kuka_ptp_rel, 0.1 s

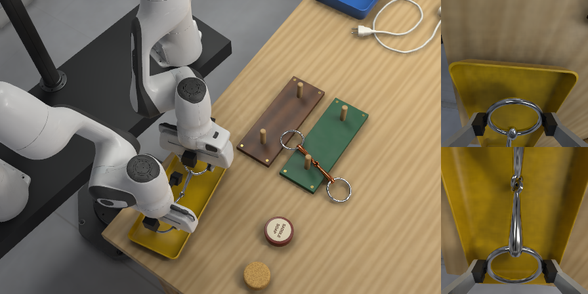R joints 10 18 18 138 -12 26 -70, 491 -115 53, 0 0 -100, 95 30 0, 69. L joints 35 14 4 145 17 13 -46, 441 63 55, 6 -15 -99, 93 37 0, 69. Camera 1076 -377 1418, -39 33 -86, 73 68 -7

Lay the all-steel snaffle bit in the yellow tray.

R: PTP_REL {A1 0.08, A2 1.27, A3 -0.75, A4 -0.01, A5 -0.93, A6 -1.26, A7 0.23}
R: GRIP(59.5)
L: PTP_REL {A1 -0.38, A2 1.76, A3 0.67, A4 -0.48, A5 0.49, A6 -1.50, A7 -0.47}
L: GRIP(59.3)
